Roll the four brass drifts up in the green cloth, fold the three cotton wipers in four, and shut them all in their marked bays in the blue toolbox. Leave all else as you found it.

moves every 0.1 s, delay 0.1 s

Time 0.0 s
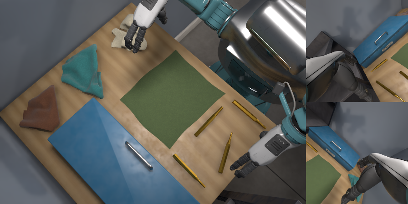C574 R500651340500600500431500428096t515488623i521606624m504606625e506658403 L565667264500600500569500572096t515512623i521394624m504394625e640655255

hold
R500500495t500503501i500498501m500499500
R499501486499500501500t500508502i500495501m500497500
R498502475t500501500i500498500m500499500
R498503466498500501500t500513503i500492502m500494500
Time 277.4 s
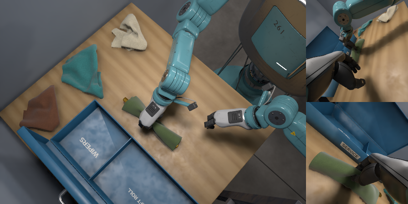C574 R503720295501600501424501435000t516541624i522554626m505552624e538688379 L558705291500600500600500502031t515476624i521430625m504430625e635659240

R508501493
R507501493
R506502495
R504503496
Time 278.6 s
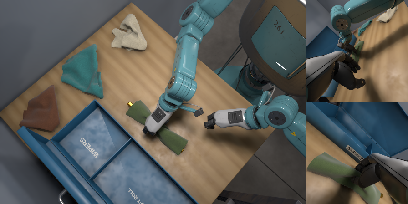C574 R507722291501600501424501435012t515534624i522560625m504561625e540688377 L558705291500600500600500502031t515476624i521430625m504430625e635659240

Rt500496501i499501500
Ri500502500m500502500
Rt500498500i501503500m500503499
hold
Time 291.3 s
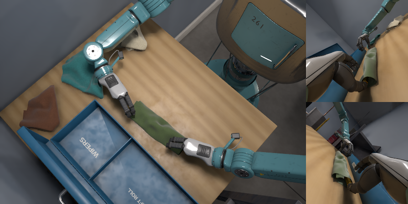C574 R481719308530580447541439432047t515516624i521578625m504578625e504687396 L525721274452587513584550476048t516485624i521422625m504422626e627651256

R504495498 L498494503t504488500
R500496500t498495500 L500496500t498504501
R499495500t496491501 L500495499t496509501
R500495500t496491501 L500496500t496510500
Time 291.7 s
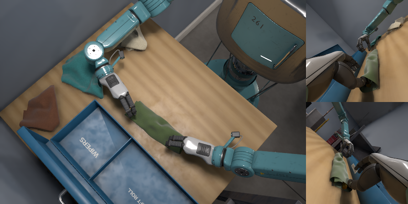C574 R482717307531579447541439432040t519523624i521578625m504578625e504687396 L525718275451586513583551477040t518476624i521422625m504422626e628651255

R500496500 L500496500t498506500
R501497500t499497500 L499497500
R501498499 L499498501
Rt499499500 L499499501
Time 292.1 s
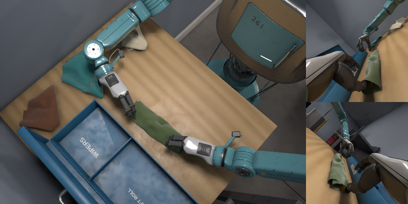C574 R482716307531579447540439432047t516516624i521578625m504578625e504687397 L525717275451586513583551477047t515484624i521422625m504422626e628650255

hold
hold
hold
R499502501 L500502500
R499504501 L501505499
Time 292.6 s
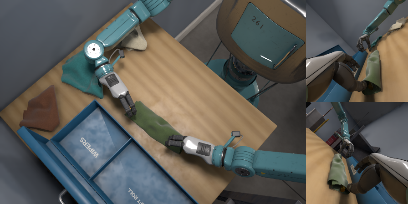C574 R482716307531579447540439432048t515515624i521578625m504578625e504687397 L524717275451586513583551477047t515484624i521422625m504422626e628650255

R499507502 L501508499
R499509502 L501510499
R499510501 L500510499
R499509500 L500509500
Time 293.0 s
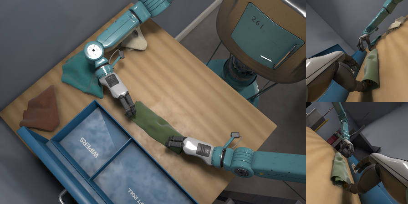C574 R482719308531579447540439432048t515515624i521578625m504578625e505688396 L525721275451586513583551477047t515484624i521422625m504422626e627652256

R500506500 L499506501
R501504500 L498503501
L499501501
L500501501
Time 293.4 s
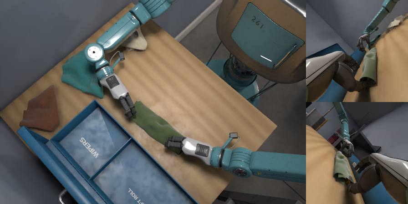C574 R482721308531579447540439432048t515515624i521578625m504578625e505688395 L524722275451586513583551477048t515484624i521422625m504422626e626654256

hold
hold
R500500499 Lt500501500
R502501498 L498500501
R504501497 L497500502
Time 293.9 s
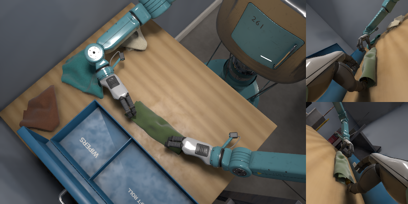C574 R482721307531579447540439432048t515515624i521578625m504578625e505688395 L524722276451586513583551477048t515485624i521422625m504422626e626654257

R504501496 L496500503
R504500496 L496500503t500499500
R504500496 L496500502
R505500496 L497500502
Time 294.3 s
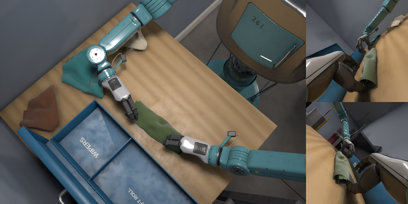C574 R484722306531579447540439432048t515515624i521578625m504578625e506689395 L523722277451586513583551477049t515486624i521422625m504422626e625655257

R505500496 L497500502
R505500497 L496500503t501498500
R504500497 L496500503
R504500496t501501500 L496500503
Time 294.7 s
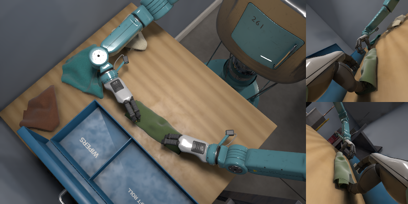C574 R486722304530579447541439432050t514514624i521578625m504578625e507689395 L521722278451586513583550477049t514486624i521422625m504422626e624655257

R505500496 L496500503t501497500
R506501495t502504500 L496500503
R500500500500500500500t503506500 L500500500500500500500t502494500
R499501501t504508500 Lt503493500
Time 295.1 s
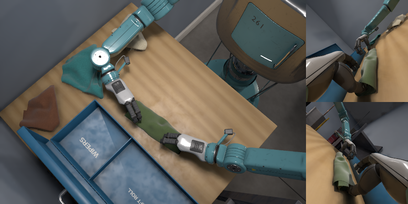C574 R487721304530580447541439432052t512511624i521578625m504578625e507690395 L521722278452587513583550477051t513488624i521422625m504422626e624655258

Rt505508500 Lt504493500
Rt504507500 Lt503494500
Lt503493500
Rt504507500 L499500501501500501500t503493500
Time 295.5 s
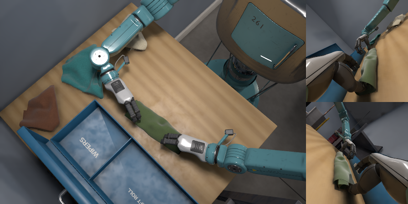C574 R486722304530580447541439432050t514513624i521578625m504578625e507689395 L521722278452587513584550477050t514486624i521422625m504422626e624655258

Rt504508499
Lt504493500
Rt504508499
Lt504493500
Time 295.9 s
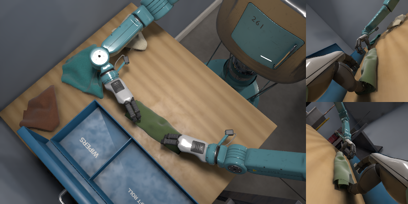C574 R486722304530580447541440432049t515514624i521578625m504578625e507689395 L521722277452587513583550477049t515486625i521422625m504422626e624655257

R502500499499500499500t504508500 Lt504492499
R501500499 L499500501
R500500498t504508500 L498500500
R500500497 L497499499
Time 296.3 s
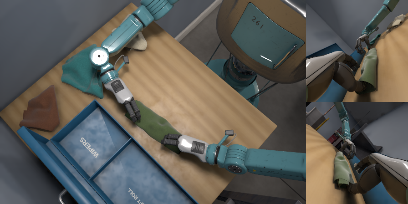C574 R486722304530579447541439432048t515515624i521578625m504578625e507689394 L521723277452587513583550477048t516485624i521422625m504422626e624655257

R500500496 L497499499
R500499495 L496499499
R500499495 L496499499t502493500
R500500495 L496499498
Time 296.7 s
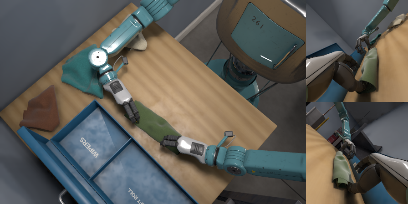C574 R485722303530579447540439432048t516515625i521578625m504578625e506688393 L520723276452587513583550477048t516485624i521422625m504422626e622654258

R500500496 L496499499
R500500496 L496499499t501493499
R501500496t502508499
R502499496 L497500501t501492499
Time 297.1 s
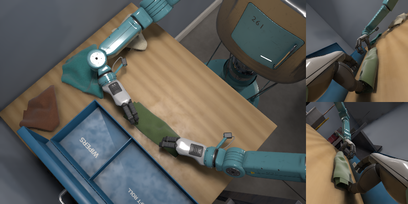C574 R484722302530579447541439432048t516515625i521578625m504578625e506687391 L520722275452587513583550477048t515485624i521422625m504422626e621653258

L497500502
R503500497 L497499502
R504500497 L497499502
L496499503
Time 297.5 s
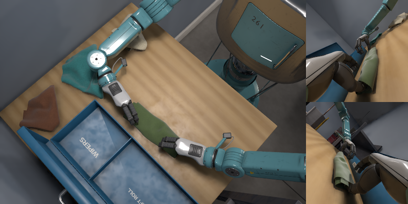C574 R484722301530579447541439432049t515514624i521578625m504578625e506687390 L519723275452587513584550477049t514486624i521422625m504422626e621653258

R504500497
Lt504491500
Rt504510500
Lt505490500
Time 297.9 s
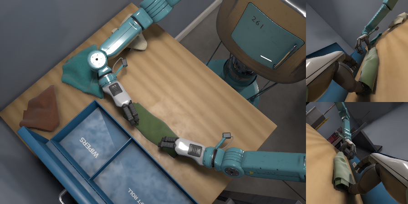C574 R484722301530579447541439432050t514513624i521578625m504578625e506687391 L519722275452587513584550477050t513487624i521422625m504422626e620653258

Rt505511499 Lt505489499
R503500498t505512499
Lt506488499
hold
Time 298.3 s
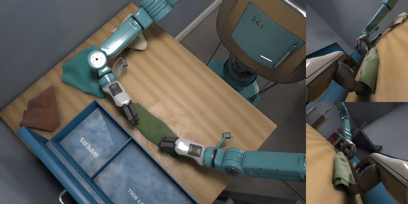C574 R484722301530580447541439432050t514514624i521578625m504578625e506687391 L519722275452587513584550477049t514486624i521422625m504422626e620653258

Rt506512499 Lt506488499
Rt506513499
Lt506487499
Rt506513499
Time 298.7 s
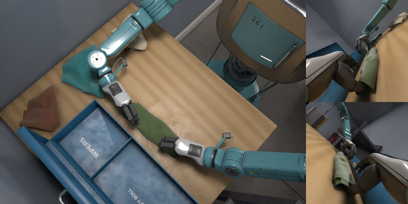C574 R484722301530580447541439432049t514514624i521578625m504578625e506687391 L519722275452587513584550477049t515486624i521422625m504422626e620653258

hold
Rt507514499
Lt506487499
Lt506486499
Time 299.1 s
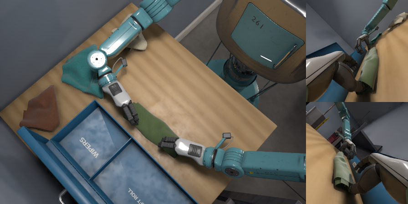C574 R484722301530580447541439432049t515514625i521578625m504578625e506687391 L519723275452587513584550477049t515486624i521422625m504422626e620653258

hold
hold
Rt506514498 Lt506486498
hold
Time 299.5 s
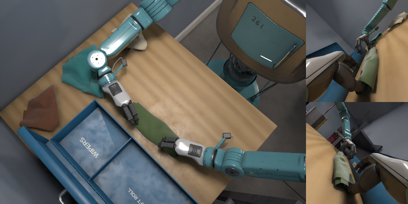C574 R484722301529580447541439432049t515515624i521578625m504578625e506687391 L519723275452587513584550477048t515485625i521422625m504422626e620653258

hold
hold
Rt506514498
hold
hold
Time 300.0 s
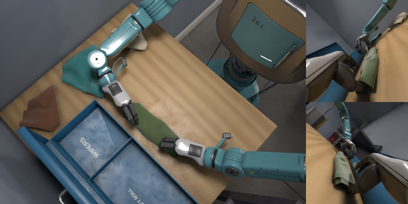C574 R484722301529580447541440432048t515515624i521578625m504578625e506687391 L519723275452587513584550477048t515485624i521422625m504422626e620653258

hold
hold
Lt505486498
hold
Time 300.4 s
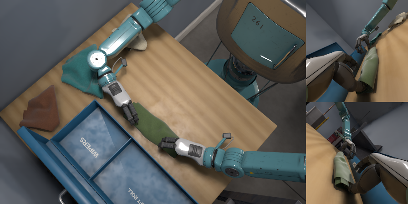C574 R484722301529580447541440432048t515516624i521578625m504578625e506687391 L519723275452587513584550477048t515485624i521422625m504422626e620653258

Rt507513499
hold
hold
hold
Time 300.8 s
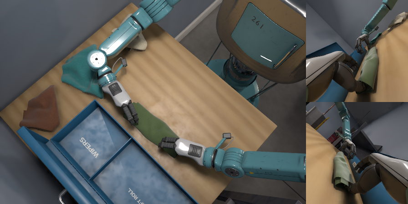C574 R484722301529580447541440432048t516515624i521578625m504578625e506687391 L519723275452587512584550477048t515485624i521422625m504422626e620653258

Rt506514499
Lt506486499
hold
hold
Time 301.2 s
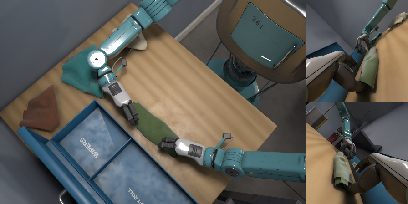C574 R484722301529580447541440432049t516515625i521578625m504578625e506687391 L519723275452587513584550477048t515485624i521422625m504422626e620653258

Rt505514498
hold
Lt506485498
Rt505514498
hold
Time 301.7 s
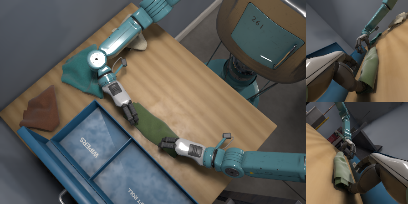C574 R484722302529580447541440432048t515515624i521578625m504578625e506687391 L519723275452587512584550477048t515485624i521422625m504422626e620653258

hold
hold
Lt505485498
hold
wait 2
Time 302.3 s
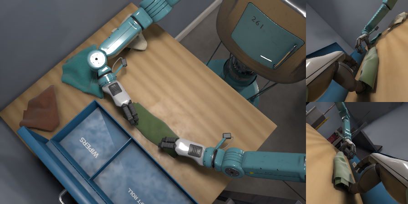C574 R484722302529580447541440432048t515516624i521578625m504578625e506687391 L519723275452587512584550477048t515485624i521422625m504422626e620653258

Rt506514498
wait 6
R505499497
R505498498t506513499 L497499505
R505496499 L498499505
R505494499 L498499505
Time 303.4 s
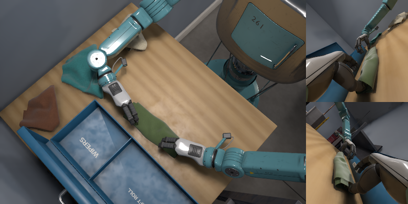C574 R484721302529580447541440432048t515515624i521578625m504578625e506688392 L519723275452587512584550477048t515485624i521422625m504422626e621653258

R505493499 L498499505t506486498
R505493499 L498499505
R505493500 L498499505
R505493500
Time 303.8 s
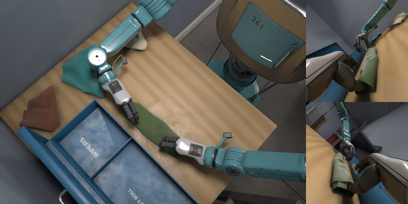C574 R485718302529580447541440432047t515516624i521578625m504578625e506688394 L520723275452587513584550477047t515484624i521422625m504422626e621653258

R505493500t506512498 L498498505
R504493499t506511498 L498498505
R504493499 Lt506488498
R502494500t500499500 L500500502t503494499
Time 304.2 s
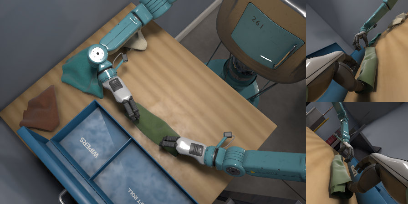C574 R486715303530579447541439432039t520525623i521578625m504578625e506689395 L519722277451586513583550477039t519475623i521422625m504422626e621654258

R500494501500500499500t496493501 Lt501499500
R499495501t495491501 Lt499502501
R499496500t495492501 Lt498504501
R500497500t497494501 Lt498506501
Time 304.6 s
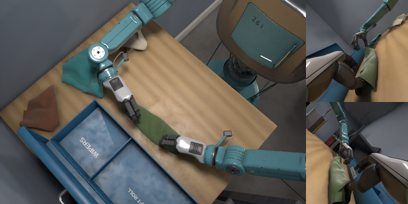C574 R486713303531579447540439432045t517518624i521578625m504578625e505688396 L520722277451586513583551477038t519475623i521422625m504422626e622654258

R501498499t498497500 L499501500t497507501
R502499499t500499500 L498500501t497507501
R502500499t500501500 L498500502t497505500
R502501499 L498500502t498503500
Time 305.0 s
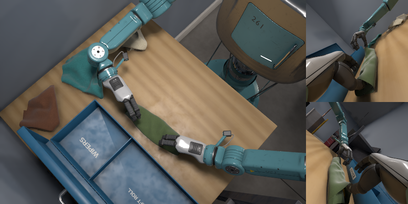C574 R487712303531579447540439432049t515514624i521578625m504578625e505688396 L519722277451586513583551477045t516482625i521422625m504422626e621655258

R502501498 L498500501t499502500
R502501498 L498500501
hold
hold
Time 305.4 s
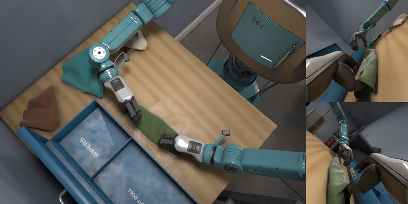C574 R487713302531579447540439432049t515515625i521578625m504578625e506689395 L518722278451586514583551477048t515485625i521422625m504422626e621655259

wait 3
R497502501
R494504501
R491506500
R489508500
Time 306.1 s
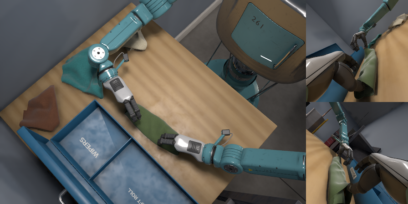C574 R486714302531579447540439432048t515515625i521578625m504578625e505688394 L518722278451586513583551477048t515485625i521422625m504422626e621655259

R490510500
R493511499 L500499500
R497511499
R500510499
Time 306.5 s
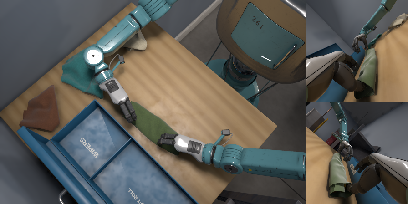C574 R482718302531579447540438432048t515515625i521578625m504578625e505686390 L518722278451586513583551477048t515485625i521422625m504422626e621655259

R501508498
R502506498
hold
hold
